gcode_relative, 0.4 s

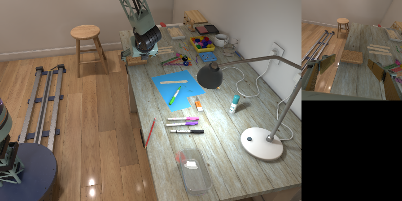R 802 260 71, -5 70 -71, 100 6 0, 136. Camera 657 -858 766, 14 73 -67, 98 -19 0

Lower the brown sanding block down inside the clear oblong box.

G91 G1 X0.6 Y0.2 Z-1.7 A0.1 B0.2 C-0.4 S135.9
